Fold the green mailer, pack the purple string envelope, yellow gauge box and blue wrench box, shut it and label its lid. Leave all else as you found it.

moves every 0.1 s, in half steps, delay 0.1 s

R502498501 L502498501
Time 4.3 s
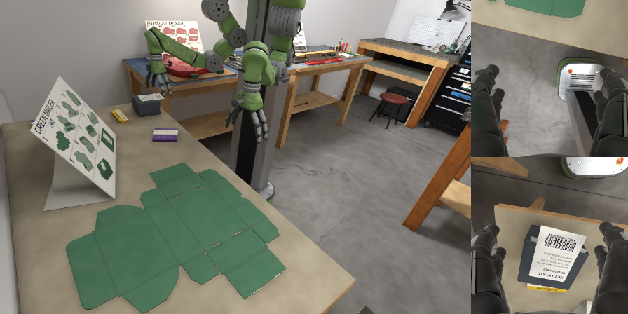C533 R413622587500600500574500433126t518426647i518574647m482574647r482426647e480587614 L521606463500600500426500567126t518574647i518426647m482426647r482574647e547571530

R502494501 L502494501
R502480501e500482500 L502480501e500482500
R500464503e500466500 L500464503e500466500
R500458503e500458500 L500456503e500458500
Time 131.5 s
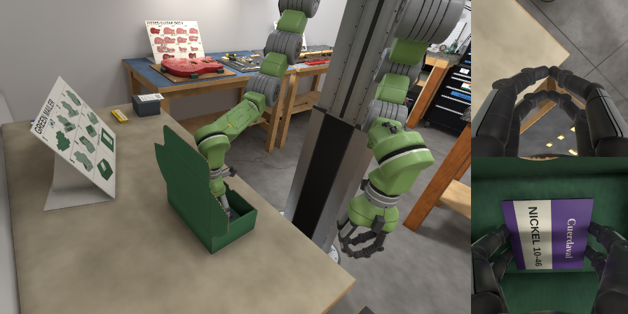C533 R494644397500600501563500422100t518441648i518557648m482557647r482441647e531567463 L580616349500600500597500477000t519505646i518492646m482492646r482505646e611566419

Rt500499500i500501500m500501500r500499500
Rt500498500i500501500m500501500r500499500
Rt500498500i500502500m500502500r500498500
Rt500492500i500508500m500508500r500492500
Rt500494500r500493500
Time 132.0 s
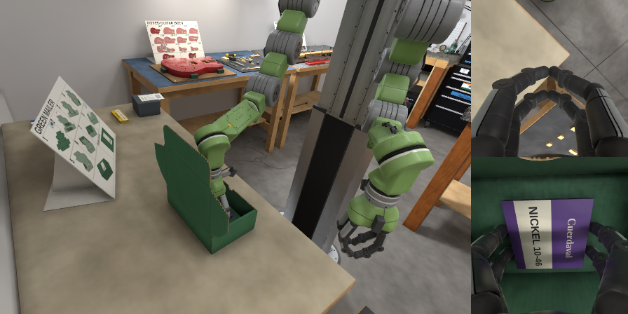C533 R494644397500600501563500422107t518437647i518560648m482560647r482438647e531567463 L580616349500600500597500477000t519505646i518492646m482492646r482505646e611566419

R500498503t500497499i500505499r500497499
hold
R500486503r500501500
R500466503
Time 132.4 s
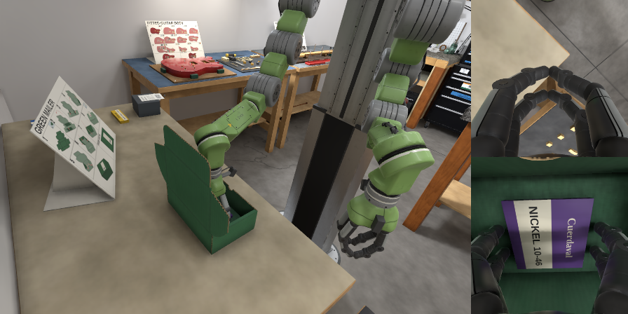C533 R494643397500600501563500422118t518433647i518566647m482567647r482433646e531567463 L580616349500600500597500477000t519505646i518492646m482492646r482505646e611566419

R503440505
R508416507
R511404509
R511400509
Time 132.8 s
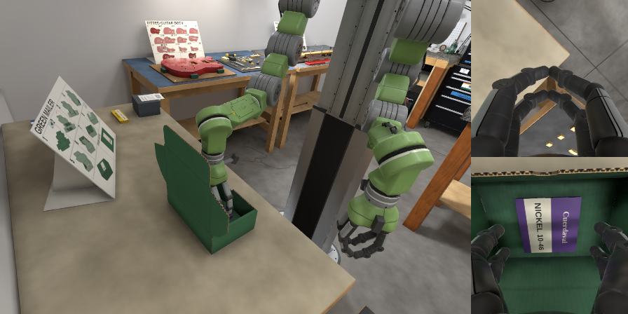C533 R495630397500600500563500422118t518433646i518566647m482567647r482433647e533568465 L580616349500600500597500477000t519505646i518492646m482492646r482505646e611566419

R509422508
R505460504
hold
Lr500496498
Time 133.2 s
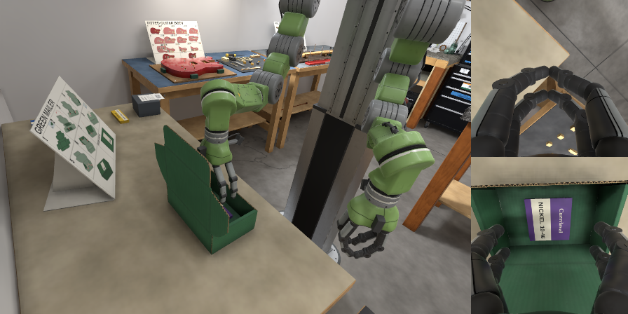C533 R496617398500600500563500422118t518433646i518566647m482567647r482433647e533566465 L580616349500600500597500477000t519505646i518492646m482492646r482505646e611566419

R500498503
R500492516t500506500i500494500m500495500r500505500
R496480536t500512500i500489500m500490500r500511500
R491470556t500511500i500488500m500489500r500511500
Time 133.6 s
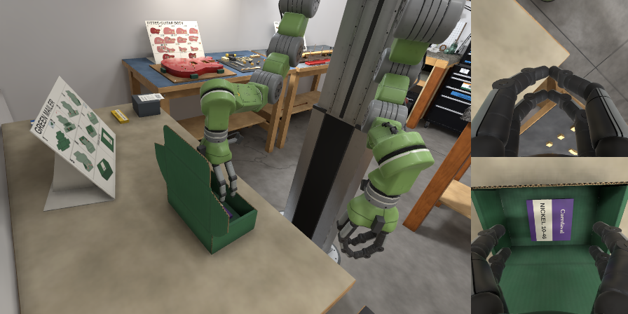C533 R496616400500600500563500422111t518436647i518563647m482564647r482436647e533566466 L580616349500600500597500477000t519505646i518492646m482491646r482504646e611566419

R486460575t500508500i500488500m500490500r500511500
R484456586t500505500i500488500m500489500r500511500
R483454588t500504500i500488500m500489500r500512500
R486458578t500505500i500488500m500489500r500511500
